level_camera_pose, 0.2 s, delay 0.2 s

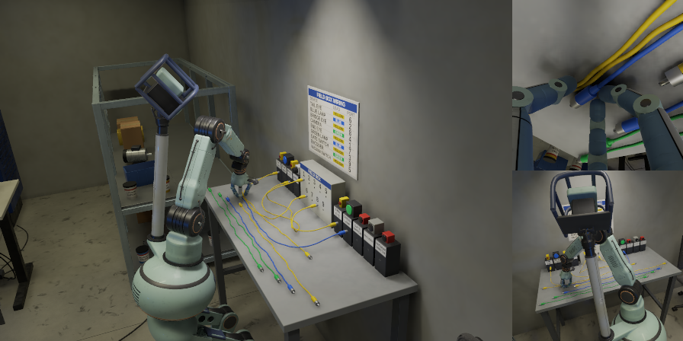R -146 920 1999, -8 97 24, -83 7 -55, 20, tips 0 -34 147, 8 5 147, -9 5 146. Base. Camera 937, -3 37 93, 100 7 0
R464730750492597524417507445020t500500500i500500500m500500500 B500500500

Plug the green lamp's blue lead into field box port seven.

R465732750i502498499
